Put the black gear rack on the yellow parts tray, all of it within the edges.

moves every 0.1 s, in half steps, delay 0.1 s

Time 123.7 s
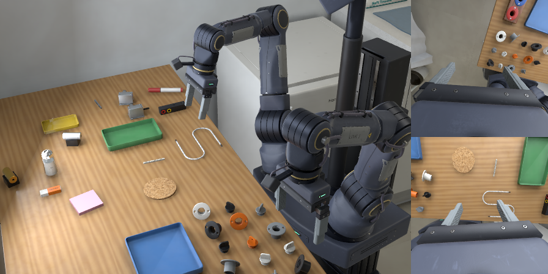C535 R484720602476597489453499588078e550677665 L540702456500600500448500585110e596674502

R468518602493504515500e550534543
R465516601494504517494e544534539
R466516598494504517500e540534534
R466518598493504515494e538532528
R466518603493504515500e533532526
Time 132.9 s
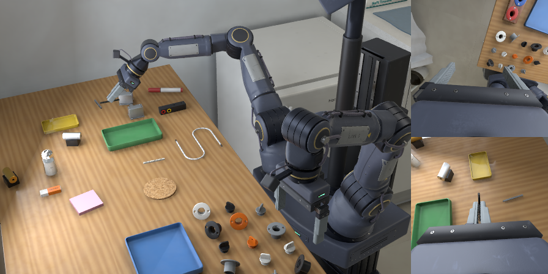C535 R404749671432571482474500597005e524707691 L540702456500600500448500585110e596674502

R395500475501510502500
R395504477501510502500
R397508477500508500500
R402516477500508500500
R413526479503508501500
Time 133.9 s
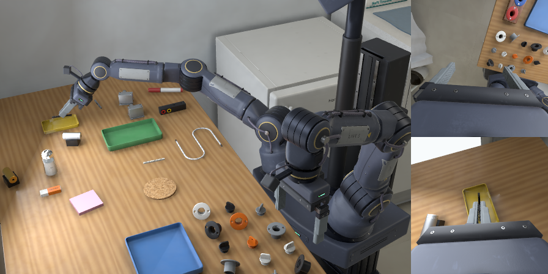C535 R364757662430571489485500599005e483725668 L540702456500600500448500585110e596674502

hold
R500510500
R497522499
R497528499502502499500
R499526498
R502520499500500500500
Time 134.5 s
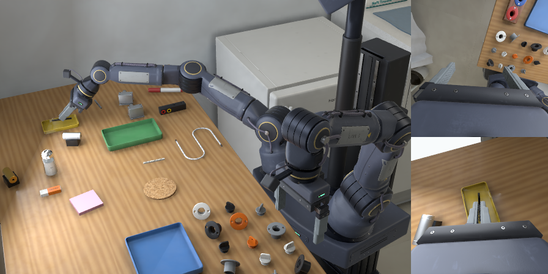C535 R363761662430571490486500599005e482727668 L540702456500600500448500585110e596674502

R503512501
R502504499
hold
hold
hold
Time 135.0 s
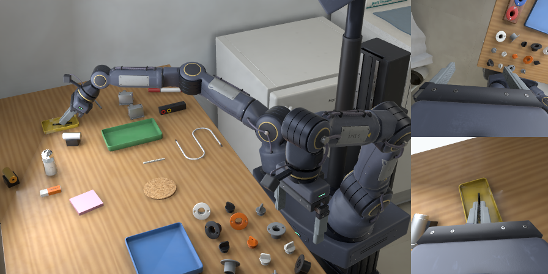C535 R363765662430571490486500599005e482728669 L540702456500600500448500585110e596674502

hold
hold
R504494499
hold
hold
hold
R502498499500500500513
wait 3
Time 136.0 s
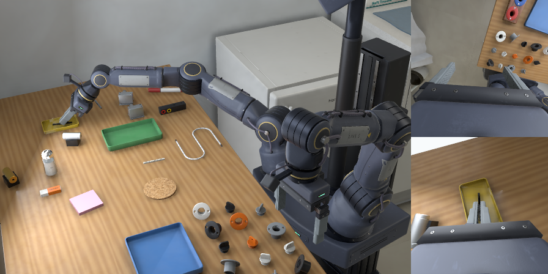C535 R363765662430571490486500599009e482728669 L540702456500600500448500585110e596674502

hold
hold
R503494501
R504478500
R508458499500500500510
R524438502
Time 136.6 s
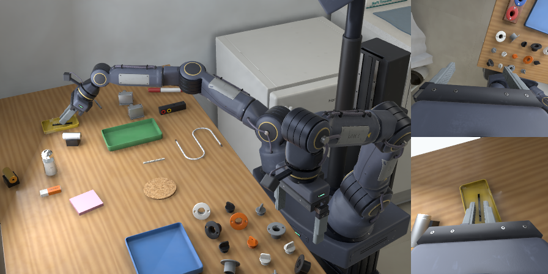C535 R363762662430571490486500599018e482728668 L540702456500600500448500585110e596674502

R543426505500500500524
R559424510
R566428510500500500532
R560440507
R549452505
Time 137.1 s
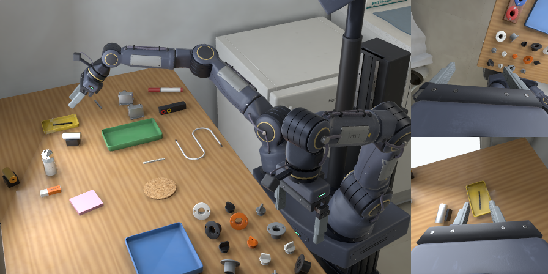C535 R376744664430571491486500599050e493715674 L540702456500600500448500585110e596674502

R526476501
R511490500
hold
hold
hold
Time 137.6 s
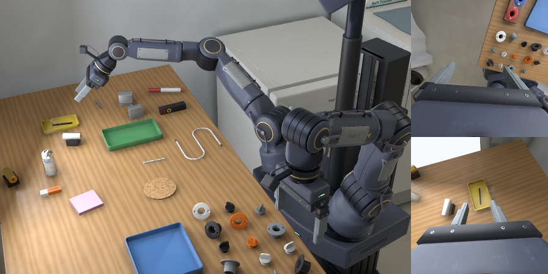C535 R380740664430571490486500599050e499710676 L540702456500600500448500585110e596674502

hold
hold
hold
hold
hold
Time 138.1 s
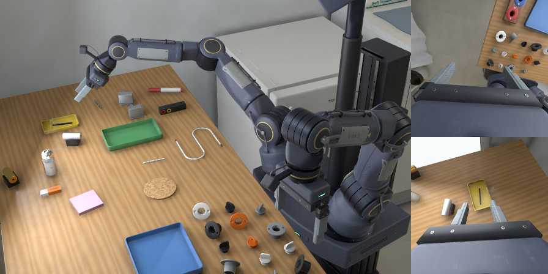C535 R380740664430571490486500599050e498710676 L540702456500600500448500585110e596674502

done
